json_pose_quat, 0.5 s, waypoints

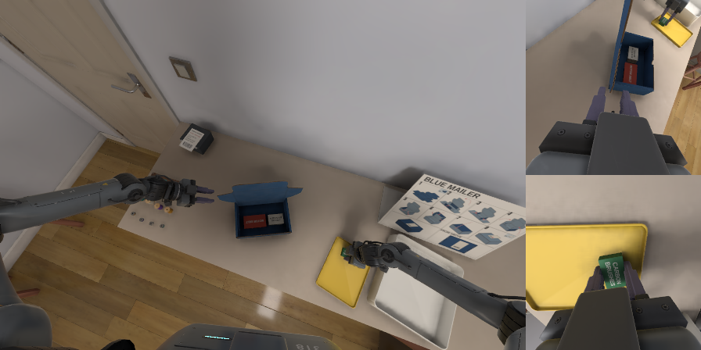R 235 -386 887, 0 0 -100, 95 -30 0, 38. L 400 236 1077, 11 -72 -68, -98 -19 4, 29. Base. Head 5 69. Camera 216 5 1840, 36 3 -93, 9 -100 0
{"right": {"position": [0.235, -0.386, 0.887], "rotation": [0.000, -0.805, -0.593, 0.001], "gripper": 0.038}, "left": {"position": [0.400, 0.236, 1.077], "rotation": [0.267, 0.712, -0.579, 0.295], "gripper": 0.029}, "base": [0.000, 0.000, 0.000], "head": [0.089, 1.199]}

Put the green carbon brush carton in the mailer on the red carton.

{"right": {"position": [0.236, -0.382, 0.913], "rotation": [0.000, -0.804, -0.595, 0.001], "gripper": 0.034}, "head": [0.092, 1.199]}
